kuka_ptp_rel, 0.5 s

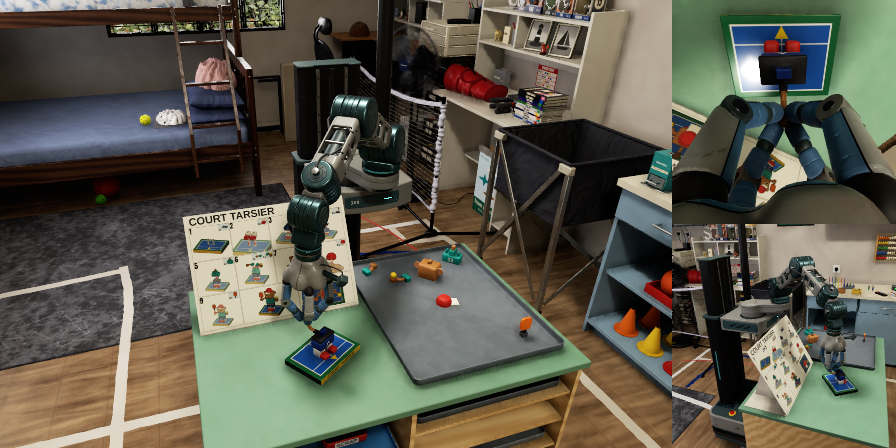R joints -16 57 51 75 3 52 58, 582 -280 106, 1 -4 -100, -19 -98 4, 10, tips 0 -14 157, 15 0 157, 0 15 158, -14 0 157. Torso joints 579. Base. Camera 1481 -499 839, -84 27 -47, 31 95 0

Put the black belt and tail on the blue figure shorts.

PTP_REL {A1 -0.03, A2 0.05, A3 -0.03, A4 0.03, A5 -0.01, A6 -0.01, A7 -0.01}
GRIP(114.8)
SET_thumb({thumb_x 0.0, thumb_y -76.7, thumb_z 10.2})
SET_index({index_x 111.3, index_y 0.0, index_z 2.8})
SET_middle({middle_x 0.0, middle_y 80.4, middle_z 14.8})
SET_ring({ring_x -112.8, ring_y 0.0, ring_z 3.2})
